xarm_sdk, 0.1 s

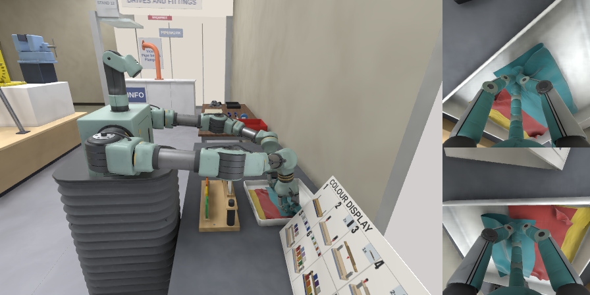R 687 -109 43, 19 -1 -98, -83 54 -16, 0, tips 0 -6 148, 4 4 147, -7 5 148. L 687 96 41, 17 -1 -99, 98 -11 17, 1, tips 0 8 148, 7 -5 149, -8 -5 149. Base. Camera 331 -830 617, 9 93 -37, 100 -9 1
right.set_servo_cartesian([687.2, -108.6, 43.1, -170.5, 5.7, -122.3])
right.set_gripper_position(0)
right.move_thumb(0.0, -6.1, 148.1)
right.move_index(3.8, 3.9, 147.2)
right.move_middle(-7.2, 5.2, 148.4)
left.set_servo_cartesian([687.4, 96.5, 40.7, 170.1, -0.3, 83.8])
left.set_gripper_position(6)
left.move_thumb(0.0, 8.0, 148.4)
left.move_index(6.6, -5.1, 149.1)
left.move_middle(-8.0, -4.7, 148.7)
base.move(0.0, 0.0, 0.0)

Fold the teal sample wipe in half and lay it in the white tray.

right.set_servo_cartesian([684.3, -109.5, 45.4, -170.9, 5.4, -122.2])
right.set_gripper_position(41)
right.move_thumb(0.0, 8.5, 140.2)
right.move_index(-11.6, -6.7, 136.1)
right.move_middle(10.2, -6.5, 136.4)
left.set_servo_cartesian([683.5, 105.3, 40.0, 170.9, -1.7, 77.3])
left.set_gripper_position(44)
left.move_thumb(0.0, -8.5, 139.6)
left.move_index(-13.0, 7.1, 136.1)
left.move_middle(10.0, 6.1, 136.8)
